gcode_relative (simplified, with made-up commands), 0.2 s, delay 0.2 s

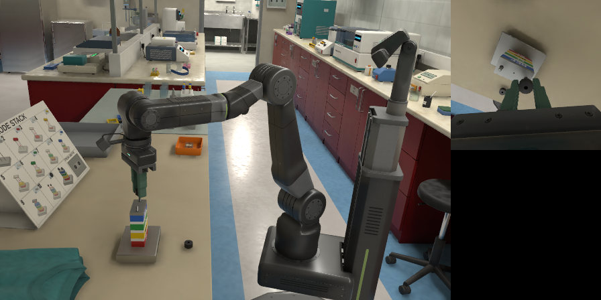R 481 319 163, 0 0 -100, 75 -67 0, 23. Base. Camera 65 1204 664, 20 -91 -37, -97 -23 4

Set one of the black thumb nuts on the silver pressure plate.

G91 G1 X-0.7 Y0.5 Z-4.6 A0.0 B0.0 C0.0 S17.1
